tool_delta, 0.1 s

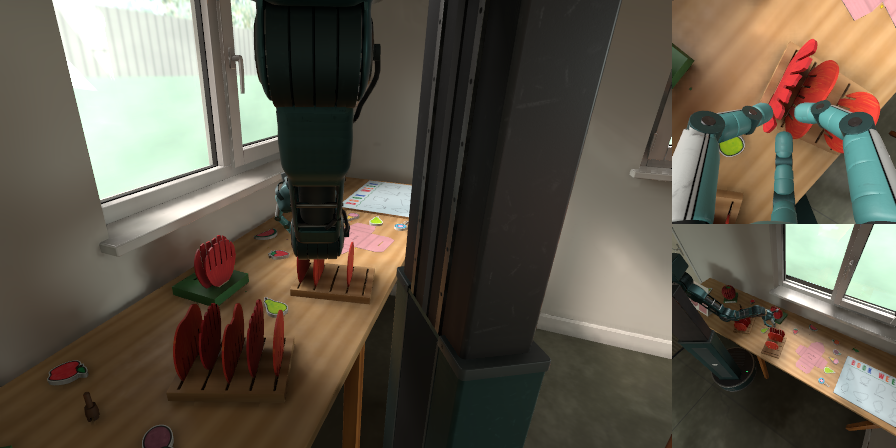R -95 409 948, 6 94 34, 98 1 -18, 26, tips 0 -21 152, 18 10 152, -18 11 152. Base. Camera 1353, 0 38 92, 100 -1 0

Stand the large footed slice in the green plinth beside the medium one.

R501505504500499500501t500500500i500500500m500500500 B500500500
